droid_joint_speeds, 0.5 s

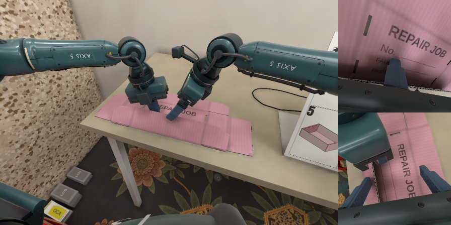R joints 96 10 -93 83 -77 59 -19, 478 116 58, 6 50 -87, 100 -2 6, 101. L joints 99 51 -101 105 -77 72 -118, 455 172 15, 2 -27 -96, 18 -95 26, 0. Torso joints 255. Base. Head 17 42. Camera 107 24 370, 71 22 -67, 30 -95 0

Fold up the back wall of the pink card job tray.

[-0.16, -0.29, 0.13, -0.90, 0.30, 0.33, -0.61, 0.09, 0.00, 0.00, 0.00, 0.00, 0.00, 0.00, 0.00, 1.00, 0.000, 0.000, 0.000, 0.000, 0.00, 0.00]
